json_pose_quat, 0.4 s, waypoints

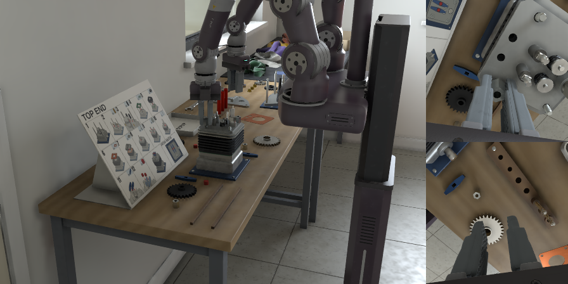R 362 -157 220, 0 0 -100, 87 -50 0, 27. L 379 98 178, -1 0 -100, -94 -33 1, 16. Base. Camera -159 1514 694, 32 -88 -36, -94 -34 0
{"right": {"position": [0.362, -0.157, 0.220], "rotation": [0.001, -0.865, -0.501, 0.002], "gripper": 0.027}, "left": {"position": [0.379, 0.098, 0.178], "rotation": [0.001, 0.815, -0.580, -0.005], "gripper": 0.016}, "base": [0.000, 0.000, 0.000]}

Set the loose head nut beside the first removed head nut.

{"right": {"position": [0.338, -0.091, 0.210]}, "left": {"position": [0.394, 0.146, 0.198], "rotation": [0.002, 0.814, -0.582, -0.004], "gripper": 0.000}, "base": [0.001, 0.000, 0.001]}
